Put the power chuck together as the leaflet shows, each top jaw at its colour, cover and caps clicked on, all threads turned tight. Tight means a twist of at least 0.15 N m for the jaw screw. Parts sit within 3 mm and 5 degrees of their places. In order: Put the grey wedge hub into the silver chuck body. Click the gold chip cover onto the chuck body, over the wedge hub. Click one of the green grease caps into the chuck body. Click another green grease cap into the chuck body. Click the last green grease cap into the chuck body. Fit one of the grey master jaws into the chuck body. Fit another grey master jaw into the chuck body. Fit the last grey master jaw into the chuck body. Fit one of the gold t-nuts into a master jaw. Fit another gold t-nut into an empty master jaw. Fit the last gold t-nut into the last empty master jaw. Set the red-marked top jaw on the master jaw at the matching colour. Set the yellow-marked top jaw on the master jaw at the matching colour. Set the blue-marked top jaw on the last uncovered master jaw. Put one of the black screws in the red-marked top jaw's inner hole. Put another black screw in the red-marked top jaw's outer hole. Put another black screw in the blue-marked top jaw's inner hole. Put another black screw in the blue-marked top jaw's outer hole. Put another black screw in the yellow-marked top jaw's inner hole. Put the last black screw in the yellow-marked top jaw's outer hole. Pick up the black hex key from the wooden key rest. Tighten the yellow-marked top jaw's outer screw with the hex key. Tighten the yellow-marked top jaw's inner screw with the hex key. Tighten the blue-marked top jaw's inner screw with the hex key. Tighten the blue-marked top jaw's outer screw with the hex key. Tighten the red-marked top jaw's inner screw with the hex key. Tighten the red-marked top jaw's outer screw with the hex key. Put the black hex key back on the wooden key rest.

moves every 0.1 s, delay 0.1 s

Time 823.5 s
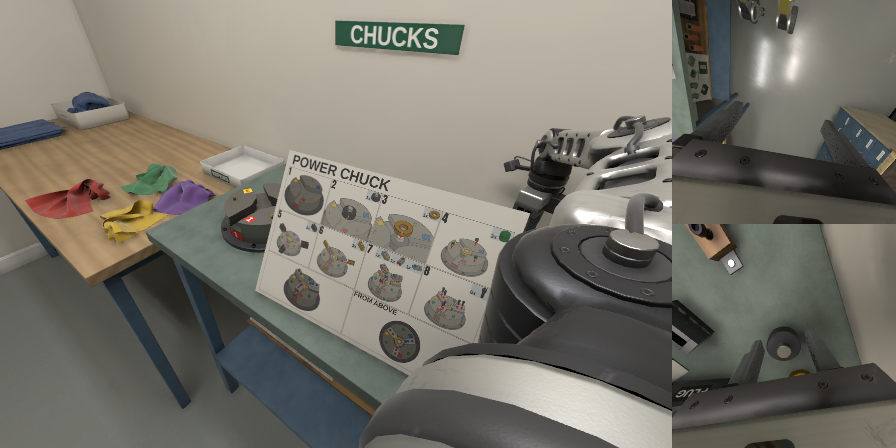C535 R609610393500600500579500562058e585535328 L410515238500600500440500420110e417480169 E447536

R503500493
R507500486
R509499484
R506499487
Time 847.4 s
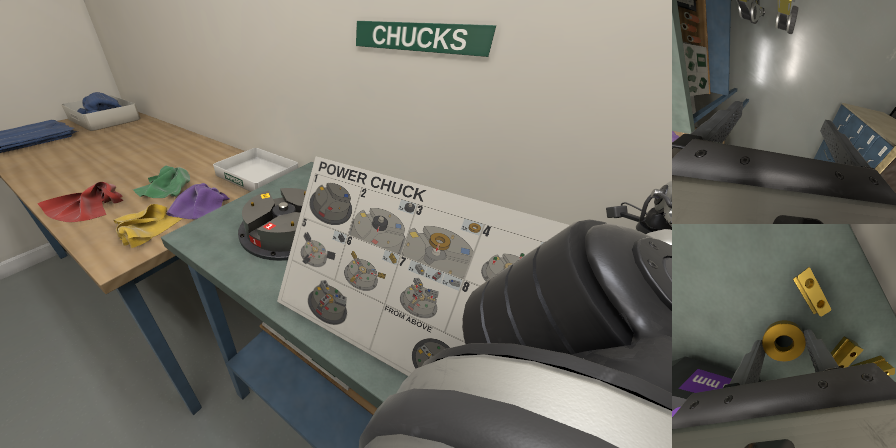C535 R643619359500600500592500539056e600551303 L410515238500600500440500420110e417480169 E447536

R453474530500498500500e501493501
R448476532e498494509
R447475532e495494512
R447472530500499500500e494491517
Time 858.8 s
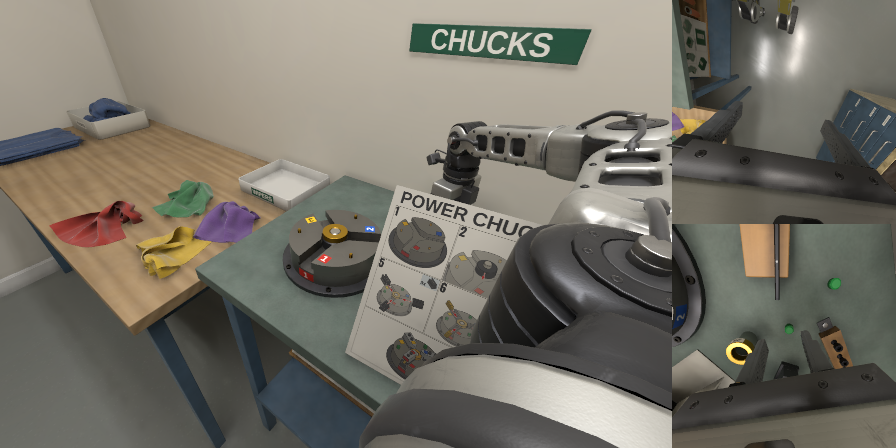C535 R566611398500600500579500562047e582536331 L410515238500600500440500420110e417480169 E447536

R500512500
R500504500
hold
hold
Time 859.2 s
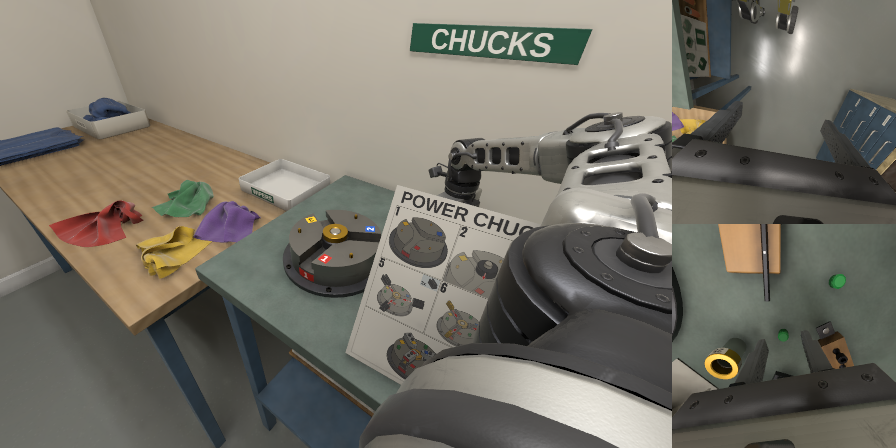C535 R568617398500600500579500561047e580536332 L410515238500600500440500420110e417480169 E447536

hold
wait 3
R499506500500500500487
R499513499
R500516499
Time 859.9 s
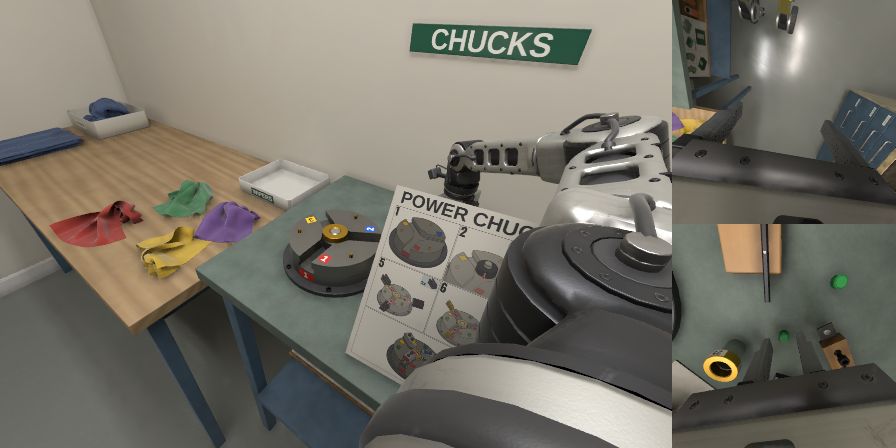C535 R568619398500600500579500561034e579536332 L410515238500600500440500420110e417480169 E447536

R501513500
R500508500
hold
hold
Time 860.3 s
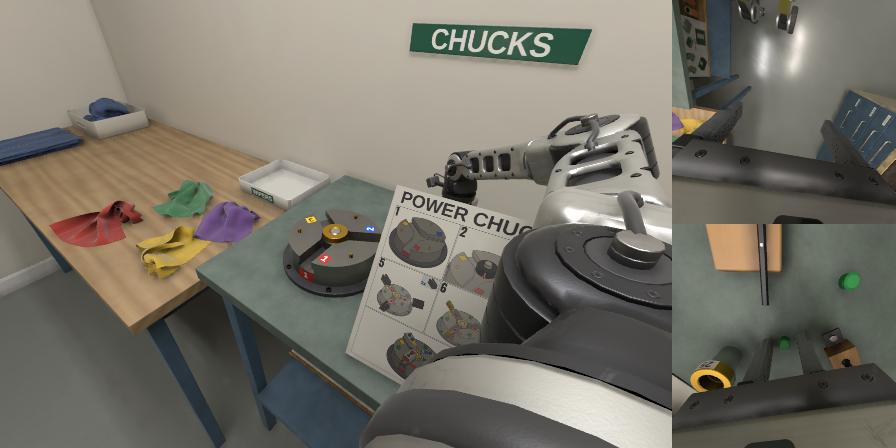C535 R568624398500600500579500561034e577536334 L410515238500600500440500420110e417480169 E447536

R501500500500500500466
hold
R500500500
hold
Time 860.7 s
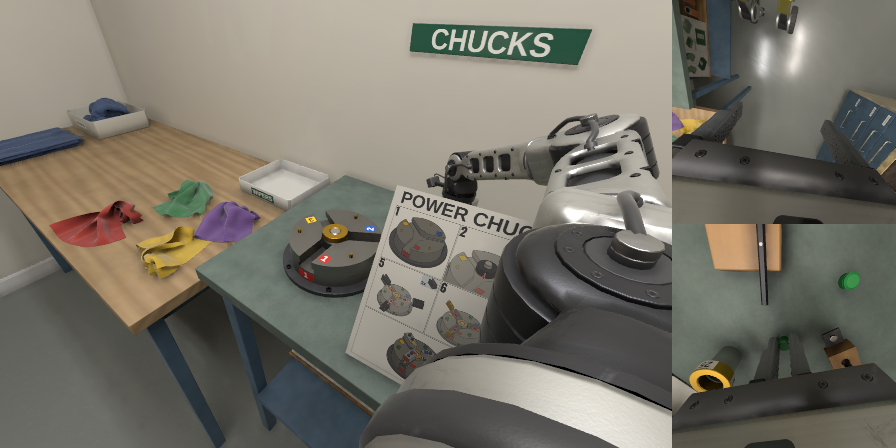C535 R568624398500600500579500561015e577536334 L410515238500600500440500420110e417480169 E447536

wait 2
R499489500
R495479500
R480472500500499500500
R464470501500498500500
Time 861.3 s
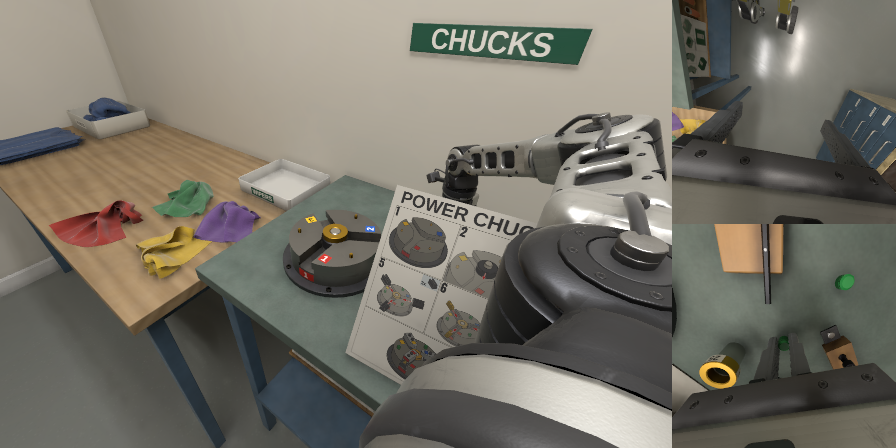C535 R566618398500600500579500562015e580536332 L410515238500600500440500420110e417480169 E447536

R450472501500498500500
R443477500500498500500
R439480499500498500500
R439482498500498500500
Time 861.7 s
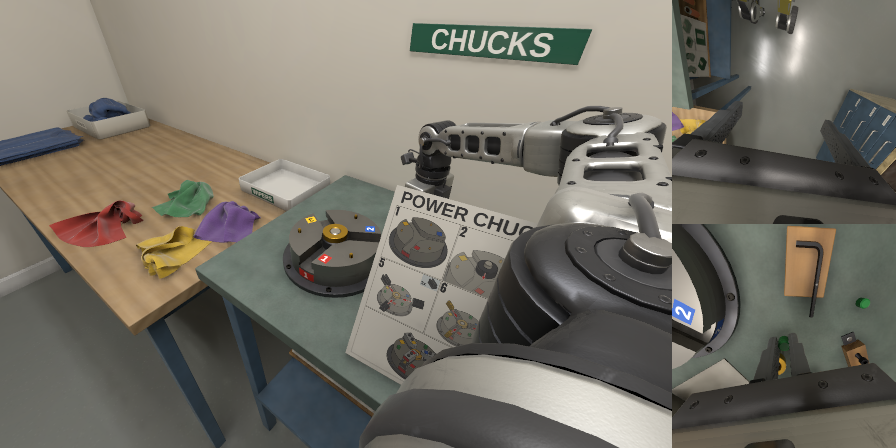C535 R548608398500600501577499564015e577535334 L410515238500600500440500420110e417480169 E447536

R439485497500498500500
R438489496500498500500
R437492496500498500500e464495517 Le500500500
R437494495500498500500
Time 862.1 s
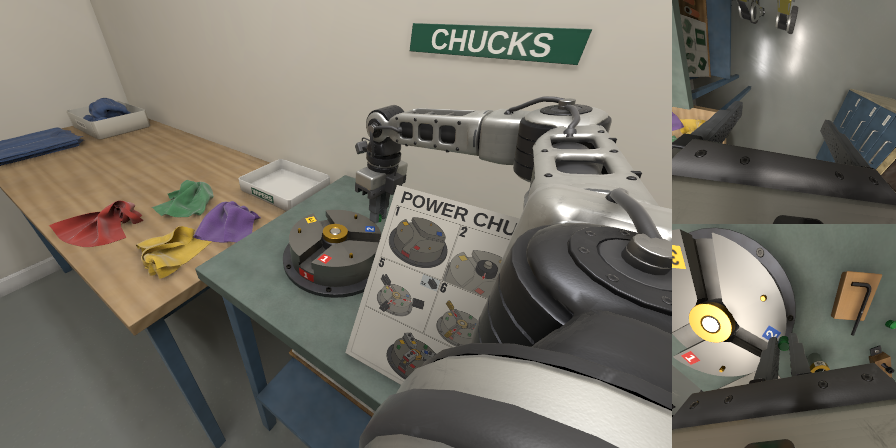C535 R521601397500600501575499566015e566535341 L410515238500600500440500420110e417480169 E447536

R438494494500498500500
R439496491499498500500
R442498491500498501500
R449501493500498501500
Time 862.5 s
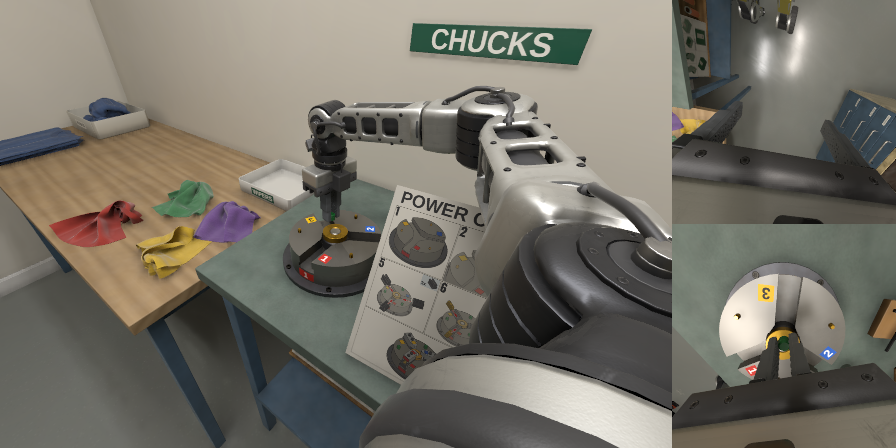C535 R494599394501600500573499568015e548533347 L410515238500600500440500420110e417480169 E447536

R468508496
R486514498
R497512499
hold
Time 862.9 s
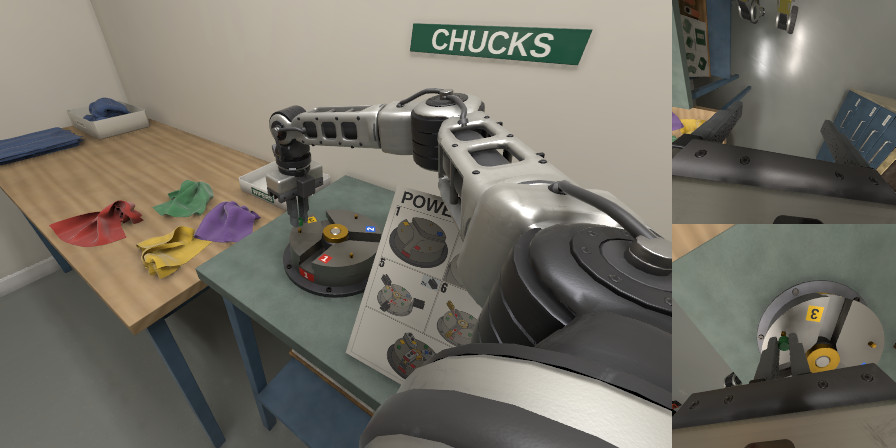C535 R480602392500600500572500569015e536534349 L410515238500600500440500420110e417480169 E447536

R500500500
hold
hold
hold
hold
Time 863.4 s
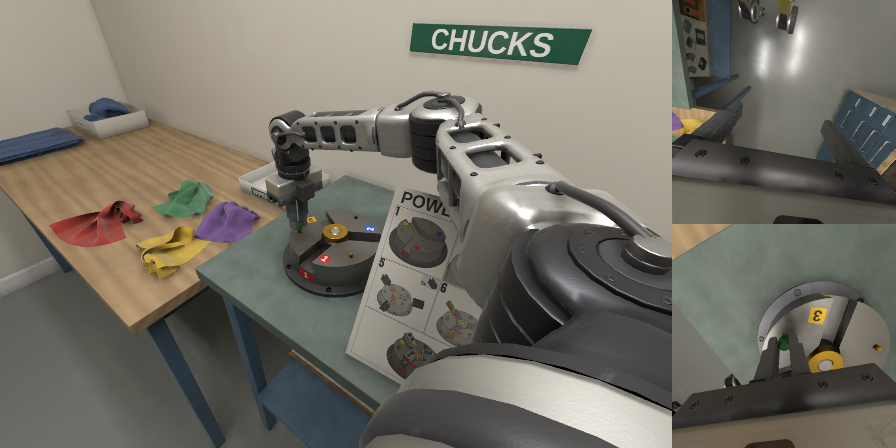C535 R479603392500600500572500569015e536535349 L410515238500600500440500420110e417480169 E447536

hold
R500502501
R500504502501500500500
R500505501
R501505500
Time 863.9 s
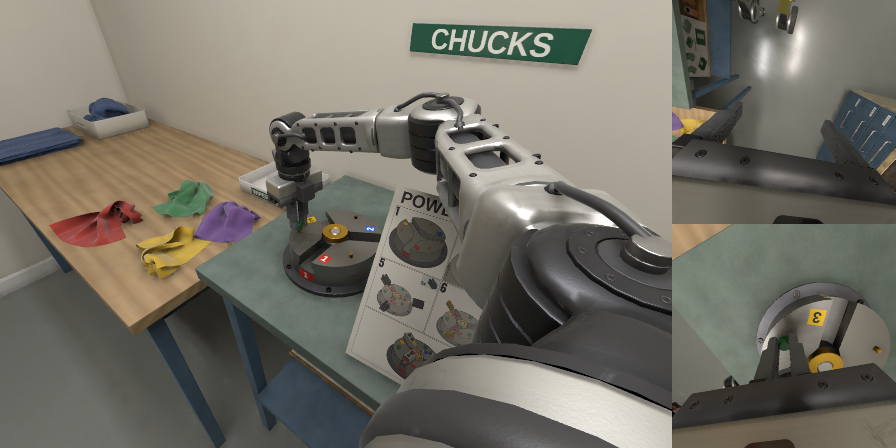C535 R479604392500600501572499569015e536535349 L410515238500600500440500420110e417480169 E447536

R501506500
R500506500
R500506500
R500505500
